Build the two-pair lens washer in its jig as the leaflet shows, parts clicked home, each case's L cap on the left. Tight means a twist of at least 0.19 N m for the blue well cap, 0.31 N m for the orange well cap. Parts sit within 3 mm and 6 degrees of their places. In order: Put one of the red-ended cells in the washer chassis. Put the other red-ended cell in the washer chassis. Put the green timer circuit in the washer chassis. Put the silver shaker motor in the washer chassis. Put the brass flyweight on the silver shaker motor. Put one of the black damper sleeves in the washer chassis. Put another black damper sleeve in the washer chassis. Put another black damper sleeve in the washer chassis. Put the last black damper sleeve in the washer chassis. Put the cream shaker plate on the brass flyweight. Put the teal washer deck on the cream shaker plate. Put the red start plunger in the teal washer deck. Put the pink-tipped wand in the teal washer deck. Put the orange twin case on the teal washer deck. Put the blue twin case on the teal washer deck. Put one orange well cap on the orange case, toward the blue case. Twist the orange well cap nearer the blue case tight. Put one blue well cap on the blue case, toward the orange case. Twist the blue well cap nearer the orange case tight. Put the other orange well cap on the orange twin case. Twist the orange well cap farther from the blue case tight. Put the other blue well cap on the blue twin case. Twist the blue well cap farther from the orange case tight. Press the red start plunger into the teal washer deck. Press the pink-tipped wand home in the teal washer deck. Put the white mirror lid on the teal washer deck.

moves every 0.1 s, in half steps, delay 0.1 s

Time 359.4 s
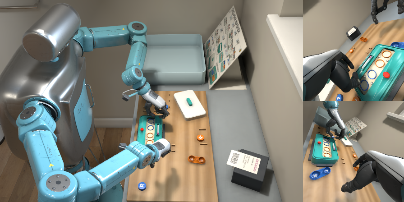C543 R503735426500599517577489562043t515504625i515581625m506543575e441667351 L496740489499600492410503543005t518468606i518438608m506457574e467682582

R557506517493544504500t500510500i500488500 L491480588487556494500e402456606
R548506514493538504500t500511500i500490500 L493484572489546495500e421460569
R547506512493536504500t500511500i500495500 L496484565489542495500e432468550
R549508516492538503500t500510500i500497500 L496486563491540494500e440480540
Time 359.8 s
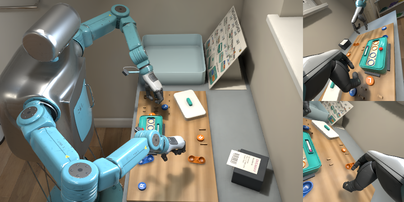C543 R515736429500599511593496535026t515514625i515567625m506543574e452668359 L494736507499599483435512575005t518468606i518438608m506457574e449674600

R553508518492540503500t500511500 L498486559490536492500
R555508518492544503500t500503499i500495499 L498488552491532494500
R564508520489548502500t502517495i503481494m500500498 L496490541494528494500
R561510519489546502500t500503500i500500501m500501500 L497494528495520496500
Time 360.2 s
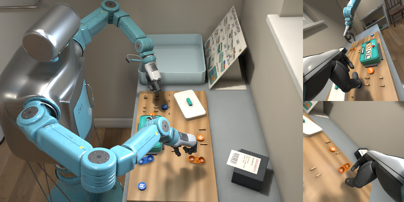C543 R527738433500600505600500505014t515524624i515564625m506543574e464669373 L494733519499597477455520587005t518468606i518438608m506457574e439675605

R548508518493538500500t501509498i501494498m500500499 L499498513499510498500
R529506512494526499500t499494502i498510502m500500501 L498498501500504500500
R514502503t499498501
hold
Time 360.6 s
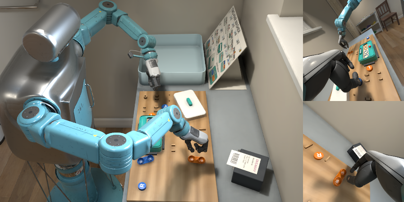C543 R536739436500600500598500481007t516530623i516560624m506544574e470671383 L493732521499597475462522590005t518468606i518438608m506457574e438675605

L500502500
R498500501
hold
hold
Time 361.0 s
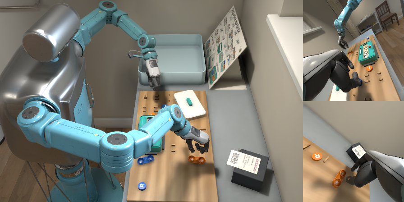C543 R536739436500600500598500481010t515529624i515564625m506544574e470671383 L493732521498597476462522590005t518468606i518438608m506457574e438675605

hold
R501524504500502500500e504506509
R501550509e508520516
R501560509
R502554506
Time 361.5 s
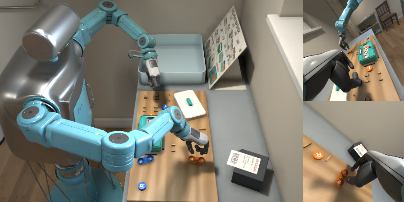C543 R536746437500600500598500480010t515529624i515564625m506544574e472674385 L493732521498597476462522590005t518468606i518438608m506457574e438675605

R499540503
R498526501
R500514500
hold
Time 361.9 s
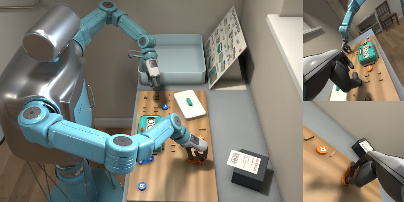C543 R536754437500600500598500480010t515529624i515564625m506544574e472678387 L493732521498597476462522590005t518468606i518438608m506457574e438675605

R500502500501500502500
Rt500503500i500499500
Rt500505500i500497500 L500500500
hold
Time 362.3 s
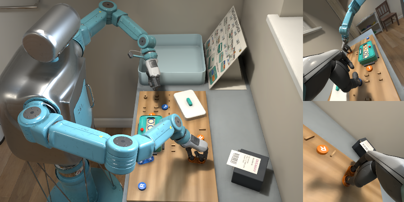C543 R536754437500600500598500480010t515529624i515564625m506544574e472678387 L493732521498597476462522590005t518468606i518438608m506457574e438675605

Rt500505500i500497500
Rt501500500i500496500
Ri500501500
Rt501504499i501497499m500500499
Rt501509497i501494498m500500497
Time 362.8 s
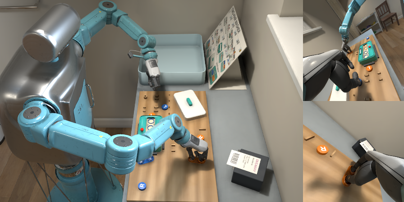C543 R536754437500600500598500480004t515533624i516561625m506544573e472678387 L493732521498597476462522590005t518468606i518438608m506457574e438675605

Rt501511497i501492498
Rm500500497
Ri501492498m500500497
Rm500500497
Rm500500497
R500500500
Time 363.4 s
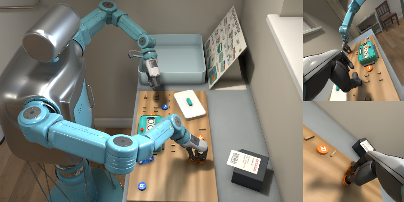C543 R536754437500600500598500480003t515534624i516561625m506544569e472678387 L493732521498597476462522590005t518468606i518438608m506457574e438675605

R500486500m500500497
R500464500
R493436504500492500500e493458486
R481422508500480500500m500500497e488448474
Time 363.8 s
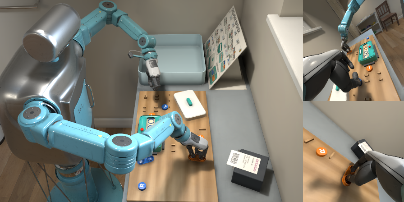C543 R536747438500600500598500482003t515534624i516561625m506544566e471674385 L493732521498597476462522590005t518468606i518438608m506457574e438675605

R454440521500452500500e477460455
R426472537500422500500e470474448
R412488544500408500500t500509497m500501499
R409496547501404502500
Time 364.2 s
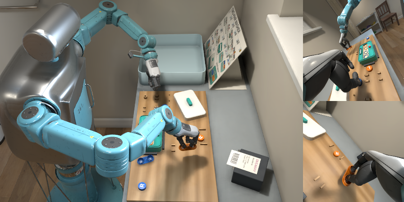C543 R522738444500600500595500531003t515534624i516561625m507544563e466667375 L493732521498597476462522590005t518468606i518438608m506457574e438675605

R406502546501402502500
R409500547503402501500e488480486
R410500546501404502500
R416500544500410500500
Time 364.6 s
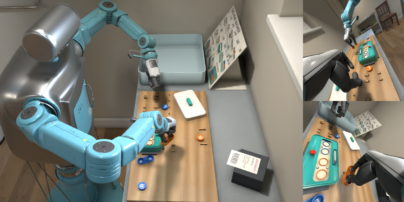C543 R502738454500600500551500586003t515535624i516561625m507545563e463664372 L493732521498597476462522590005t518468606i518438608m506457574e438675605

R429502538503422501500
R441506530501438502500
R463518520501460502500
R482526509501480502500
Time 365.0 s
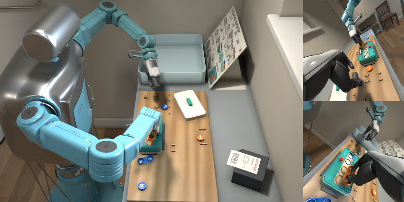C543 R490739461500600500508500600003t515535624i516561625m507545563e465668374 L493732521498597476462522590005t518468606i518438608m506457574e438675605

R495520503
hold
hold
hold
hold
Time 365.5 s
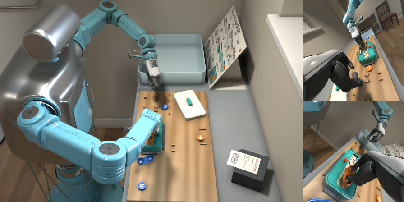C543 R489742461500600501505499600003t515535624i516561625m507545563e465670374 L493732521498597476462522590005t518468606i518438608m506457574e438675605

R499506498500502507500
R498512497503504515500t501508498i501491497
R499516496
R501516497
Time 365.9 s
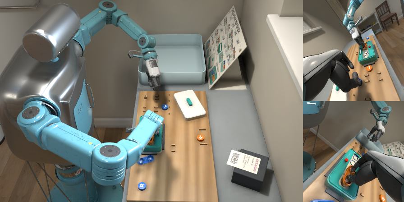C543 R489744461493600502507499600004t515534624i516561625m507545563e465673374 L493732521498597476462522590005t518468606i518438608m506457574e438675605

R500510500
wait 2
R500502500
hold
R500508500
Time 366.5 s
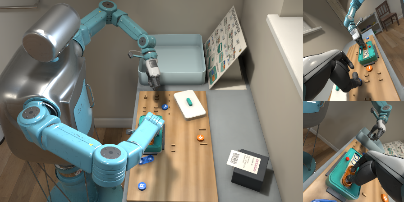C543 R489745460493600502507499600004t515534624i516560625m507545563e465674374 L493732521498597476462522590005t518468606i518438608m506457574e438675605

R500516500
R500522500e503506505
R500526500e504506507
R499528498
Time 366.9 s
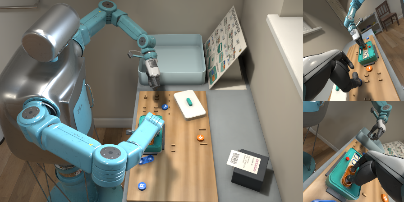C543 R489746461494600502507498600004t515533624i516559624m507545563e465674374 L493732521498597476462522590005t518468606i518438608m506457574e438675605

hold
hold
R501514497
R499502498t501508498i501495499
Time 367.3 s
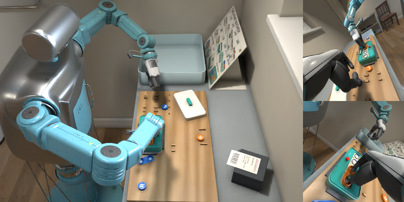C543 R489746461493600502507499600004t515533624i516559624m507545563e466673374 L493732521498597476462522590005t518468606i518438608m506457574e438675605

R499500498t500502499i500498499
Rt500499500i500500499
Rt500498500i500500499
Rt500498500
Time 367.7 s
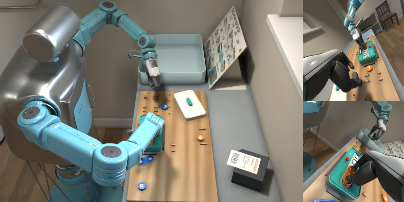C543 R488746461493600502507499600006t515532624i516561624m507545563e465673374 L493732521498597476462522590005t518468606i518438608m506457574e438675605

hold
hold
hold
R500494500500498500500e494522494 L500494500e496508501
R498480501t501500500e479552487 L499480498e488516501
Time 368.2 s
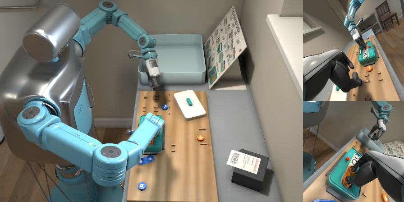C543 R489745461493600502506499600007t515531624i516561624m507545563e465675374 L493732521498597476462522590005t518468606i518438608m506457574e438676605

R500464500e469562489 L497464499499500498500e484512498
R502458499t500499500i500501501m500501503e466552499 L498458501e485508496
R502462499i500502501m500498507e469542508 L501462502e488508493
R502476499i500503501m500499504e473544513 L503476501e492518491
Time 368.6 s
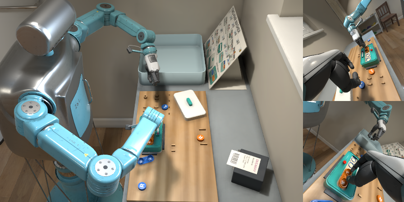C543 R488737461493600502506499600008t515530624i516562625m507545566e458686373 L493723522499597475462523590005t518468606i518438608m506457574e435678605

Rm500499506e480544513 L502492499501500502500e496528491
Rm500500505 Le498522494
Rm500500505
Ri499500500
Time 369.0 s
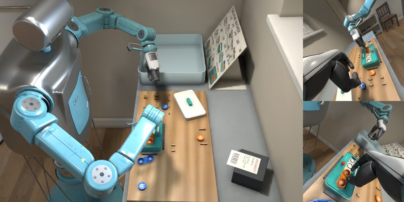C543 R489736460493600502506499600009t515530624i516564625m507543573e456692375 L493722521498597476462522590005t518468606i518438608m506457574e434682603

hold
R499500498500506500500t500498500i500501500 L500506500
R498502487497522499500i500501500m500500501 L500526500
R494504470496542498500 L500544500499500498500
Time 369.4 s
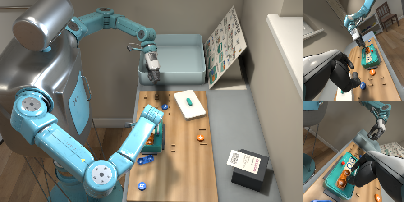C543 R488736459493600501513500599011t515529624i515565625m507544574e455692373 L493725522498597476462522590005t518468606i518438608m506457574e434683603

R492506455496566498500 L500544500
R489510445495582496500 L500536500
R489510440495590496500 L500520500
R490508442497590495500
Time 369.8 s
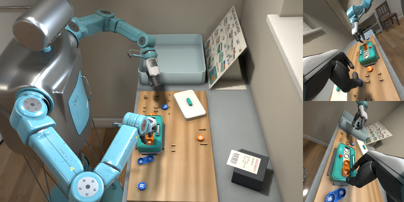C543 R486738448496600500564502577011t515528624i515565625m507544574e444692362 L493732521499597475462523590005t518468606i518438608m506457574e433685603

R492506448497580495500
R493506457498566497500
R496504469499550498500
R497504478499532498500
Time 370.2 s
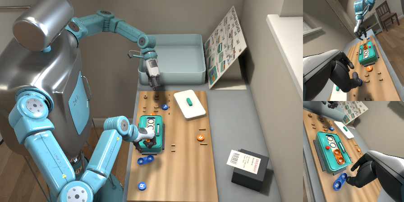C543 R485739439499600500593501537011t515528624i515565625m507544574e438696360 L493732522499597475462523590005t518468606i518438608m506457574e433685603

R498502489499516498500
R501500497
hold
hold
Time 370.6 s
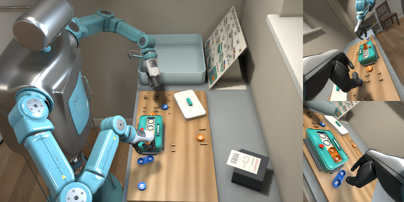C543 R485739437500600500595500530011t515528624i515565625m507544574e437697360 L493732522499597475462523590005t518468606i518438608m506457574e433685603

hold
R497524507
R493548512501498502500
R494558509
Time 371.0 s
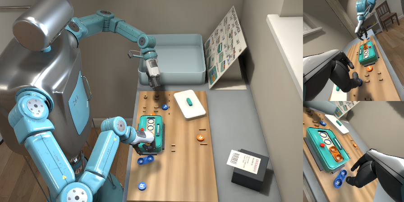C543 R484744439499600500595500531011t515528624i515565625m507544574e437700361 L493732522499597475462523590005t518468606i518438608m506457574e433685603

R499556503
R500544500
R500530500
R500514500
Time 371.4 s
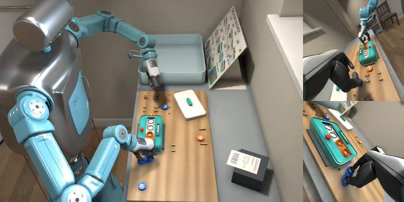C543 R484754439499600500595501531011t515528624i515565625m507544574e434703362 L493732522499597475462523590005t518468606i518438608m506457574e433685603

hold
R499502498498500501500
Rt500502500i500499500
Rt500504500i500497500
hold
Rt500504500i500496500
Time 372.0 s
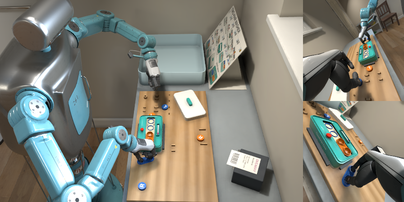C543 R484754439500600500595500531009t515530624i515564625m507544574e434703362 L493732522499597475462523590005t518468606i518438608m506457574e433685603

Rt500498500i500495500
hold
R500504500t500498500i500496500
Rt500503499i500499499
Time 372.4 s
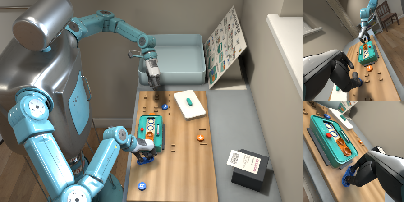C543 R484754439500600500595500531007t515529624i516559625m507544574e434704362 L493732522499597475462523590005t518468606i518438608m506457574e433685603

Rt501508498i501496498m500500498
Rt501512497i501493497m500500497
hold
Ri501493498m500500497
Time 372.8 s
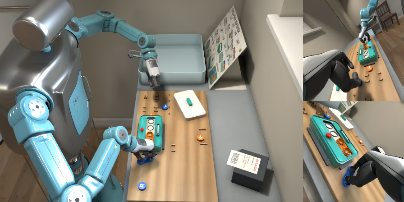C543 R484754439499600500595501531005t515531624i516558624m507544572e434704362 L493732522499597475462523590005t518468606i518438608m506457574e433685603

Rt501509498m500500497
Rm500500497
hold
R499500498m500500497
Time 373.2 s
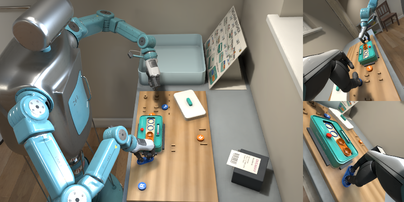C543 R484754439499600500595501531004t515532624i516558624m507544569e434704362 L493732522499597475462523590005t518468606i518438608m506457574e433685603

R499484498
R500462500
R503432505500496500500i501492497m500500497
R502418513500488500500
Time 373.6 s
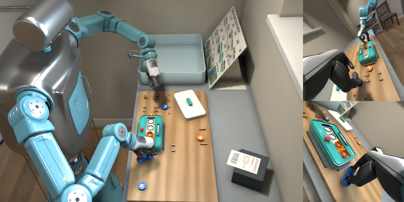C543 R484746439499600500595501532004t515532624i516558625m507544566e436701362 L493732522499597475462523590005t518468606i518438608m506457574e433685603

R506440549500462500500e545472513
R510476587500432500500m500501498
R514496604500418500500
R513500606501414502500
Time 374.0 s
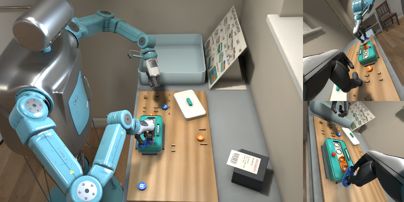C543 R486738455499600499573501568005t515532624i516558624m507545563e447697368 L493732522499597475462523590005t518468606i518438608m506457574e433685603

R513500606503414501500
R514500604503418501500
R512502590502428499500
R508504574502442499500
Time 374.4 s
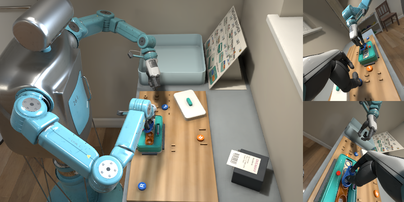C543 R489738476499600499522501598005t515532624i516558624m507545563e461694385 L493732522499597475462522590005t518468606i518438608m506457574e433685603

R504516545502462499500
R502528521500482500500
R501522504500494500500
hold
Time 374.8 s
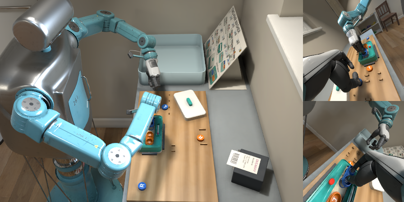C543 R489742483499600499504501600005t515532624i516558624m507545563e464695393 L493732522499597475462523590005t518468606i518438608m506457574e433685603

hold
R500500500
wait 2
R501504497500504500500
R502510496498508501500
R501514497
